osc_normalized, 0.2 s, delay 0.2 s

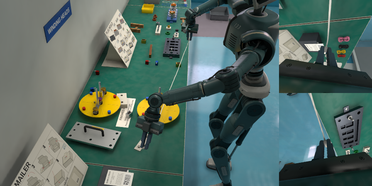R 343 -437 165, -4 -28 -96, 99 -15 0, 10. L 507 638 170, 16 45 -88, -94 34 1, 10. Base. Camera 387 1528 1135, 13 -79 -60, -99 -16 0

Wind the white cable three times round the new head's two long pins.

[0.010, 0.004, -0.006, 0.000, 0.000, 0.000, 1.00, 0.264, -0.092, 0.100, 0.196, -0.089, -0.082, 1.00, 0.000, 0.000, 0.000]
